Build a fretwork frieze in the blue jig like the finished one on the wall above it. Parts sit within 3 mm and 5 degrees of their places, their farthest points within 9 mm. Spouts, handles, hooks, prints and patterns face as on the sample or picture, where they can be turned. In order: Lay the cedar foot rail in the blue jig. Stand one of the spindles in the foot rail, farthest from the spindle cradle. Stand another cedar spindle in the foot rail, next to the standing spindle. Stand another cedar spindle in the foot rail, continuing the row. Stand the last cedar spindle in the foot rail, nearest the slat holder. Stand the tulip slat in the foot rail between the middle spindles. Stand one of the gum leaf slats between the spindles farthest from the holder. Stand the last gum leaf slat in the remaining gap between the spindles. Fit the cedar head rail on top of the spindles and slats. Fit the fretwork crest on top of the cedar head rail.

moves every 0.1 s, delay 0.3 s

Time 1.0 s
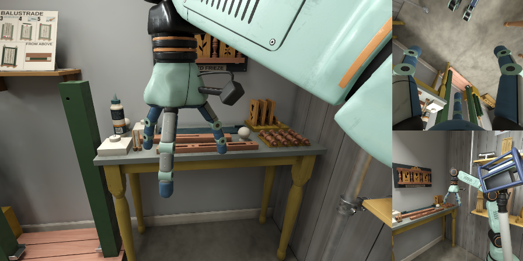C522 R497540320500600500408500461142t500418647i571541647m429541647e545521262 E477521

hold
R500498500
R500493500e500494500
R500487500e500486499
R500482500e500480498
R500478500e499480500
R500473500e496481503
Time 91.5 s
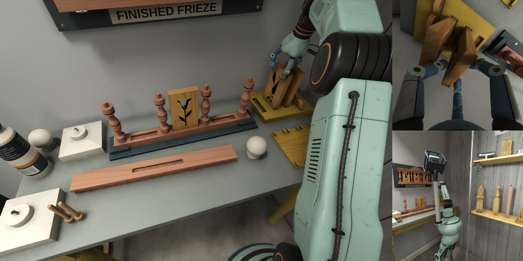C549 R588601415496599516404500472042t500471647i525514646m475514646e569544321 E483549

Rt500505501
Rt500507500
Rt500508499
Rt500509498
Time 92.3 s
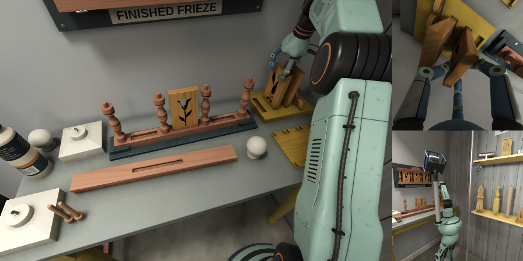C549 R588601415496599516404500472036t500482649i525516646m475516647e569544321 E483549

R500498500t500514493
R500492500
R500483500
R501472497500501500500
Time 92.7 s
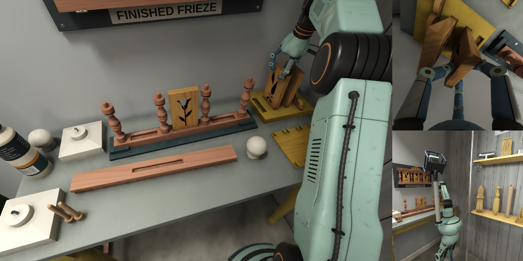C549 R588601415495599516404500472036t500486647i525519646m475519647e569544321 E483549

R503466491500502500500
R508473474500505500500
R512485457500509501500
R512493447501511501500
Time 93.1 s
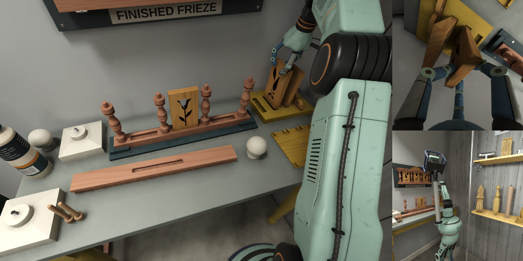C549 R588594415495599516404500473036t500487647i526520647m475520647e569544321 E483549

R510496446500512500500
R496497451500513500500
R480498456500515501500
R464498465499516501500
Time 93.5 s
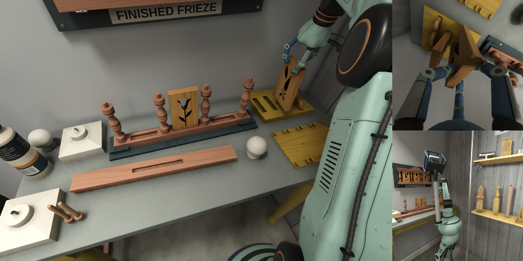C549 R593586399496598518401499484036t500488646i526520647m474520647e567528305 E483549

R453499475499515501500
R448500483499514501500
R447499485499514501500
R447499485500514501500
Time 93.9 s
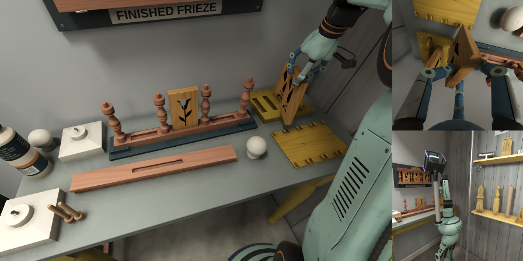C549 R585585380500598519400499506036t500488646i526520647m474520647e559516286 E483549

R447499485500515502500
R446499484500515502500
R447499485500515502500
R447499485500515502500
